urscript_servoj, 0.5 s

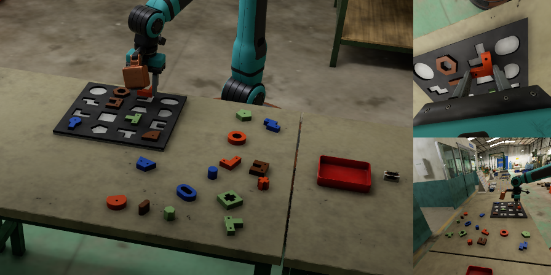R joints 35 -3 112 0 71 -24, 506 -317 61, 0 0 -100, 19 98 0, 47. Camera 2238 -70 1040, -84 -2 -55, -7 100 6
servoj([0.6193, -0.0611, 1.9536, 0.0015, 1.2436, -0.4254])
rq_move(146)

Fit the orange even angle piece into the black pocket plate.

servoj([0.6441, -0.0679, 1.9963, 0.0019, 1.2078, -0.5177])
rq_move(168)
